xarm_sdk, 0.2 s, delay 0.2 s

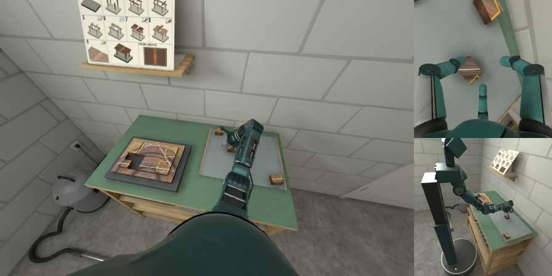R 665 -34 87, 54 3 -84, 46 -85 27, 74, tips 0 -45 153, 39 23 153, -39 23 152. Base. Camera 106 16 733, 64 13 -76, 20 -98 0
arm.set_servo_cartesian([665.1, -33.8, 86.7, 162.2, -28.3, 37.2])
arm.set_gripper_position(426)
arm.move_thumb(0.0, -45.5, 152.5)
arm.move_index(39.3, 22.7, 152.6)
arm.move_middle(-39.1, 22.6, 152.3)
base.move(0.0, 0.0, 0.0)

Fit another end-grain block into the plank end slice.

arm.set_servo_cartesian([665.2, -34.2, 80.8, 162.2, -28.3, 37.3])
arm.set_gripper_position(428)
arm.move_index(39.3, 23.2, 152.7)
arm.move_middle(-39.4, 22.6, 152.3)
